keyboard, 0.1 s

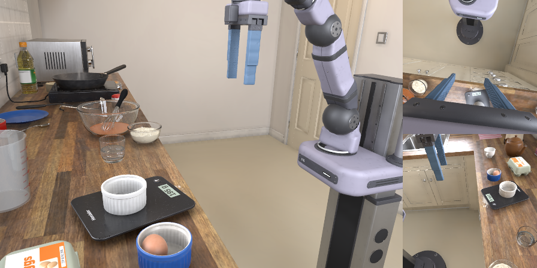R 97 108 769, -2 100 0, 32 0 -95, 88. Camera 1278, 1 32 95, 100 -2 0

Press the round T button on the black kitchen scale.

> a18 f9 s8 k1 j1 x40
